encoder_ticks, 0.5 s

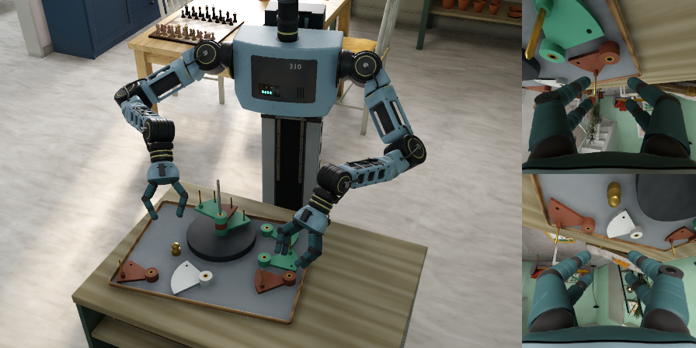R joints 36 59 -37 115 51 -61 -66, 571 -229 955, 66 24 -71, -34 94 0, 48, tips 19 -32 131, 19 33 131, -19 32 131, -19 -32 131. L joints 37 34 -43 100 42 -60 -79, 601 106 893, 60 -38 -71, 53 85 0, 48, tips 19 32 131, 19 -32 131, -19 -32 131, -19 32 131. Torso joints 679. Base. Camera 1602 237 1889, -79 -16 -59, -20 98 -1
2461,2715,1623,3357,2629,1353,1299,48,19,-32,131,19,33,131,-19,32,131,-19,-32,131,2472,2437,1562,3183,2525,1364,1148,48,19,32,131,19,-32,131,-19,-32,131,-19,32,131,679,0,0,2048

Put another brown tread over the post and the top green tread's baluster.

2460,2716,1623,3358,2630,1354,1299,48,19,-32,131,19,32,131,-19,32,131,-19,-31,131,2459,2390,1531,3081,2494,1446,1120,25,19,19,131,19,-20,131,-19,-20,131,-19,20,131,679,0,0,2048
